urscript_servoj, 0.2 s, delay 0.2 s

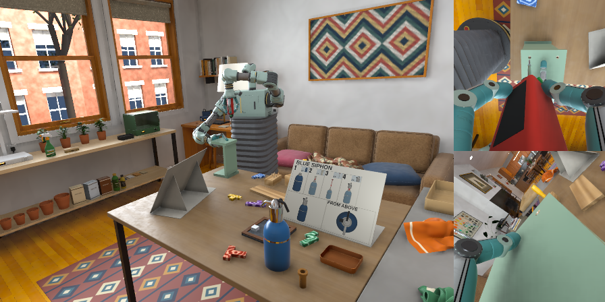R joints 36 32 -45 93 -71 50 -95, 501 -3 235, 16 99 -7, 13 -9 -99, 9, tips 0 -20 145, 1 7 144, -8 6 142. L joints 117 14 -92 85 -106 121 50, 461 27 449, 0 3 -100, 94 34 1, 38, tips 0 24 145, 21 -19 145, -28 -6 145. Torso joints 409. Base. Camera 2244 937 705, -85 -46 -26, -46 89 -7
servoj([0.6294, 0.5652, -0.7930, 1.6240, -1.2456, 0.8788, -1.6514]) # right
rq_move(239) # right
set_thumb([0.000, -0.020, 0.145]) # right
set_index([0.001, 0.007, 0.144]) # right
set_middle([-0.008, 0.006, 0.142]) # right
servoj([2.0346, 0.2423, -1.6060, 1.4825, -1.8558, 2.1159, 0.8782]) # left
rq_move(186) # left
set_thumb([0.000, 0.024, 0.145]) # left
set_index([0.021, -0.019, 0.145]) # left
set_middle([-0.028, -0.006, 0.145]) # left
set_torso([0.409])
set_base([0.000, 0.000, 0.0000])

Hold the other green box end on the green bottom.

servoj([0.6571, 0.5853, -0.8373, 1.6415, -1.2991, 0.8508, -1.5796]) # right
rq_move(174) # right
set_thumb([0.000, 0.017, 0.120]) # right
set_index([-0.036, -0.021, 0.088]) # right
set_middle([0.028, -0.016, 0.101]) # right
servoj([2.0356, 0.2416, -1.6073, 1.4772, -1.8552, 2.1172, 0.8729]) # left
rq_move(212) # left
set_thumb([-0.001, -0.013, 0.120]) # left
set_index([-0.021, 0.011, 0.105]) # left
set_middle([0.023, 0.013, 0.101]) # left
set_base([0.000, 0.000, -0.0003])
